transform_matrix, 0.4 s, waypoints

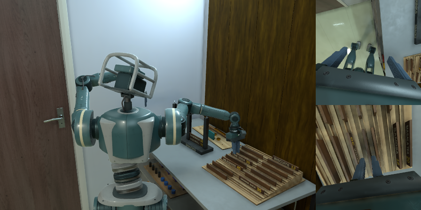R 273 -611 110, -15 -8 -98, -50 86 1, 18. L 416 -12 369, 0 0 -100, 0 -100 0, 110. Base. Camera -1221 -121 918, 95 -2 -32, -2 -100 -1
right matrix: -0.850 -0.504 -0.154 0.273 -0.498 0.864 -0.079 -0.611 0.172 0.010 -0.985 0.110; gripper: 0.018
left matrix: 1.000 0.001 0.000 0.416 0.001 -1.000 -0.001 -0.012 0.000 0.001 -1.000 0.369; gripper: 0.110
base: 0.000 0.000 0.000

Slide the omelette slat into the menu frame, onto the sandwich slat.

right matrix: -0.854 -0.498 -0.154 0.271 -0.491 0.867 -0.081 -0.613 0.174 0.006 -0.985 0.060
left matrix: 1.000 0.001 0.000 0.416 0.001 -1.000 -0.001 -0.011 0.000 0.001 -1.000 0.369
